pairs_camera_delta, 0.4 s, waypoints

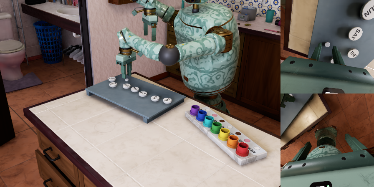R 53 -325 1728, 1 90 45, -34 -42 84, 110. L -72 -99 1628, 1 89 45, -60 37 -71, 34. Base. Camera 701, -1 -90 -44

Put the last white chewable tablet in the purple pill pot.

R: position x=+0 y=+0 z=+0 | L: position x=+0 y=+16 z=+8 | base forward=+0 left=+0 turn_left=+0.0
